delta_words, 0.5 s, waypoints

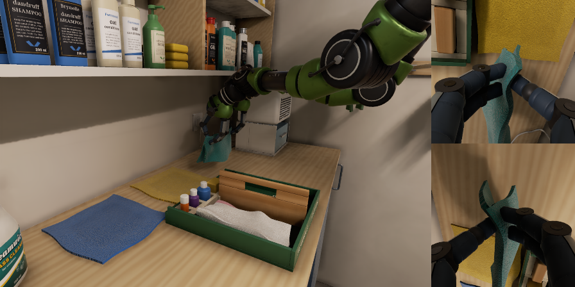R 66 225 1000, -22 97 9, 91 24 -33, 3, tips 0 -14 144, 12 4 146, -12 10 144. L -8 227 851, -21 97 12, -87 -24 44, 2, tips 0 14 145, 12 -4 146, -12 -5 145. Base. Camera 386, 1 27 96, 100 -2 0

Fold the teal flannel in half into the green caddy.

R right 5 down 3 away 10 tipnear 1 close 3t500511495i500490496m500497498 L right 4 down 1 away 9 tipnear 1 close 2t500488495i500509496m500506497 B500496500
